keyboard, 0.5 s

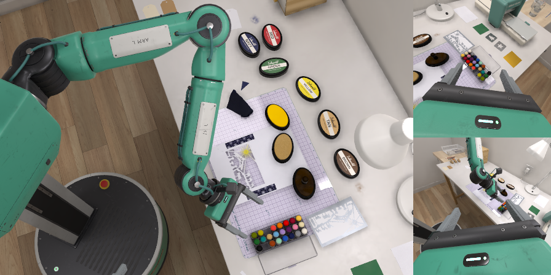R -205 1033 87, 38 45 81, 92 -23 -30, 110. L 29 1240 259, 71 62 -35, -45 2 -89, 90. Camera 2307, -7 93 37, 100 7 0

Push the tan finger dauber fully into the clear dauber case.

L> a2 r3
